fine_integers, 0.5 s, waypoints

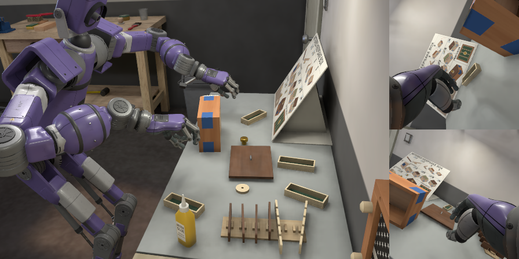R 489 -191 973, 41 24 -88, 88 15 45, 28, tips 15 25 124, 23 68 125, 6 68 125, -10 40 65. L 554 269 936, 48 34 -81, -85 41 -34, 22, tips 16 -28 123, 24 -65 125, 6 -66 124, -10 -40 65. Base. Camera 743 -1107 1507, -22 86 -46, 98 21 -6
48919,-19086,97302,18195,22390,6823,2760,1527,2522,12434,2334,6773,12526,641,6791,12509,-967,4022,6539,55400,26937,93552,-14387,20614,-19,2225,1556,-2846,12346,2357,-6537,12479,584,-6605,12428,-980,-4038,6505,0,0,0

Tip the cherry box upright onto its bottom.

47933,-21175,95954,14023,21905,5454,2889,1524,2488,12447,2334,6873,12526,641,6891,12509,-967,4017,6669,50614,26975,91829,-10246,19820,871,2742,1456,-2546,12446,2357,-6837,12579,584,-6805,12528,-980,-4038,6605,0,-5,0
